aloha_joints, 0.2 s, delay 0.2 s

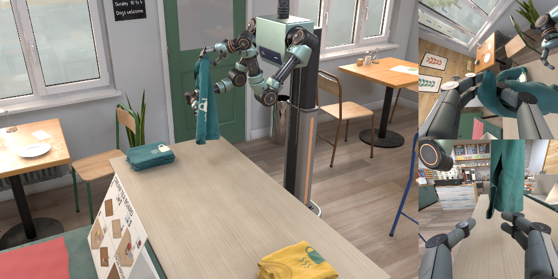R joints 18 5 62 88 -93 -11, 495 -48 221, -4 99 -11, 100 4 0, 44, tips 0 -31 146, 12 30 146, -12 30 146. L joints 33 -3 129 36 -104 10, 552 83 564, 65 -62 -44, -57 -2 -82, 2, tips 0 8 142, 12 -10 145, -12 -12 146. Torso joints 858. Base. Camera 1234 1840 1035, -33 -84 -43, -92 38 -4
[0.584, -0.060, 2.249, 0.636, -1.814, 0.178, 0.01, 0.000, 0.008, 0.142, 0.012, -0.010, 0.145, -0.012, -0.012, 0.146, 0.308, 0.086, 1.088, 1.533, -1.628, -0.184, 0.35, 0.000, -0.031, 0.146, 0.012, 0.030, 0.146, -0.012, 0.030, 0.146, 0.858, 0.000, 0.000, 0.000]

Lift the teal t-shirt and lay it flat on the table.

[0.585, -0.060, 2.250, 0.637, -1.814, 0.178, 0.00, 0.000, -0.009, 0.133, 0.012, 0.005, 0.139, -0.012, 0.005, 0.138, 0.308, 0.086, 1.088, 1.533, -1.628, -0.185, 0.35, 0.000, -0.031, 0.146, 0.012, 0.030, 0.146, -0.012, 0.030, 0.147, 0.858, 0.000, 0.000, 0.000]
